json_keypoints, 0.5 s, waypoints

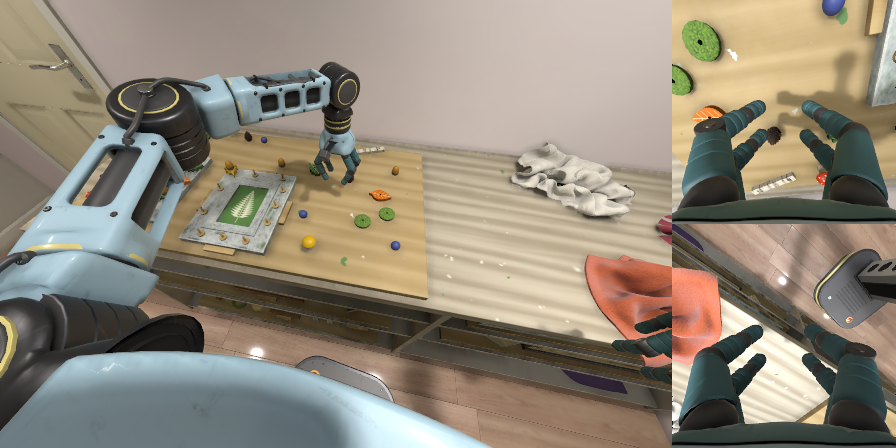R 312 -401 969, 0 0 -100, -68 74 0, 42, tips 19 -29 131, 19 29 131, -19 29 131, -19 -29 131. L 580 167 931, -1 0 -100, 6 100 0, 37, tips 19 26 131, 19 -27 131, -19 -26 132, -19 26 131. Base. Head 18 53. Camera 123 22 1343, 57 19 -80, 31 -95 0
{"right": {"points": [312.7, -400.6, 1089.4, 333.4, -423.3, 969.3, 291.5, -377.8, 969.5], "thumb": [18.6, -29.1, 131.1], "index": [18.6, 29.0, 131.2], "middle": [-18.6, 29.0, 131.2], "ring": [-18.6, -29.0, 131.2]}, "left": {"points": [580.7, 167.5, 1050.8, 581.8, 195.7, 930.8, 578.3, 139.2, 930.9], "thumb": [18.8, 26.0, 131.5], "index": [18.6, -26.8, 131.1], "middle": [-18.6, -26.1, 131.6], "ring": [-18.6, 26.5, 131.4]}, "base": [0.0, 0.0, 0.000], "head": [0.315, 0.929]}

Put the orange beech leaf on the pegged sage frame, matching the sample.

{"right": {"points": [312.7, -401.0, 1089.1, 333.6, -423.9, 969.1, 291.4, -378.0, 969.2], "thumb": [18.6, -29.7, 131.2], "index": [18.6, 29.3, 131.4], "middle": [-18.6, 29.3, 131.4], "ring": [-18.6, -29.3, 131.4]}, "left": {"points": [589.2, 107.8, 1046.7, 609.2, 127.5, 926.6, 569.4, 87.2, 926.7], "thumb": [18.8, 26.4, 131.8], "index": [18.6, -27.0, 130.8], "middle": [-18.6, -26.2, 131.6], "ring": [-18.6, 26.6, 131.4]}}
